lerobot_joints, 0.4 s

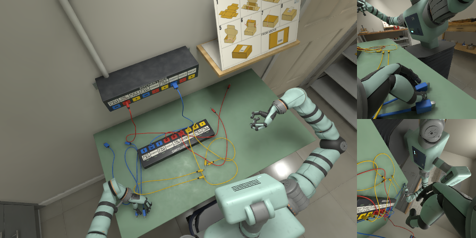R joints 44 93 8 105 -51 93 30, 455 -251 1074, 56 66 -50, -76 64 0, 13, tips 14 21 91, 14 58 92, 5 36 62. L joints 100 98 -102 105 -73 112 71, 344 357 827, -62 12 -77, 18 98 1, 23, tips 13 -22 104, 18 -57 105, 3 -57 105. Torso joints 107. Base. Camera 249 180 1806, 43 -18 -88, -43 -90 -3
{"right_j1.pos": 43.7, "right_j2.pos": 93.0, "right_j3.pos": 7.5, "right_j4.pos": 105.3, "right_j5.pos": -50.7, "right_j6.pos": 92.7, "right_j7.pos": 30.1, "right_grip.pos": 16, "right_thumb_x.pos": 14.1, "right_thumb_y.pos": 21.5, "right_thumb_z.pos": 90.6, "right_index_x.pos": 14.4, "right_index_y.pos": 57.5, "right_index_z.pos": 91.8, "right_middle_x.pos": 5.5, "right_middle_y.pos": 36.5, "right_middle_z.pos": 62.1, "left_j1.pos": 100.2, "left_j2.pos": 98.4, "left_j3.pos": -102.0, "left_j4.pos": 105.2, "left_j5.pos": -72.8, "left_j6.pos": 112.2, "left_j7.pos": 71.0, "left_grip.pos": 28, "left_thumb_x.pos": 12.9, "left_thumb_y.pos": -21.5, "left_thumb_z.pos": 104.4, "left_index_x.pos": 17.7, "left_index_y.pos": -57.0, "left_index_z.pos": 105.2, "left_middle_x.pos": 3.2, "left_middle_y.pos": -57.0, "left_middle_z.pos": 104.6, "t1.pos": 107.3, "forward.pos": 0.0, "left.pos": 0.0, "turn_left.pos": 0.0}

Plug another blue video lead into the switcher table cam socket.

{"right_j1.pos": 44.0, "right_j2.pos": 93.1, "right_j3.pos": 7.3, "right_j4.pos": 105.2, "right_j5.pos": -50.7, "right_j6.pos": 92.7, "right_j7.pos": 30.2, "right_grip.pos": 16, "right_thumb_x.pos": 14.2, "right_thumb_y.pos": 21.5, "right_thumb_z.pos": 90.6, "right_index_x.pos": 14.3, "right_index_y.pos": 57.9, "right_index_z.pos": 91.6, "right_middle_x.pos": 5.5, "right_middle_y.pos": 36.5, "right_middle_z.pos": 61.6, "left_j1.pos": 100.0, "left_j2.pos": 98.2, "left_j3.pos": -102.1, "left_j4.pos": 105.1, "left_j5.pos": -72.8, "left_j6.pos": 111.8, "left_j7.pos": 70.9, "left_grip.pos": 22, "left_thumb_x.pos": 12.2, "left_thumb_y.pos": -25.6, "left_thumb_z.pos": 104.4, "left_index_x.pos": 17.7, "left_index_y.pos": -53.4, "left_index_z.pos": 105.2, "left_middle_x.pos": 3.5, "left_middle_y.pos": -54.4, "left_middle_z.pos": 105.3, "t1.pos": 107.2, "forward.pos": 0.0, "left.pos": 0.0, "turn_left.pos": 0.0}
